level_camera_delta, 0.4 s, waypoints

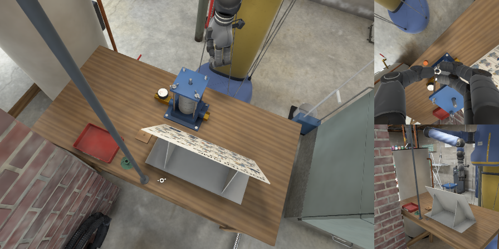R 139 650 575, -1 100 -1, 33 -1 -94, 5, tips 0 -16 159, 15 13 160, -15 10 160. Base. Camera 900, 5 91 42, 100 -6 0

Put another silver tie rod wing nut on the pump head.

R472496437501497500495t500504498i500494497m500498499 B500500500
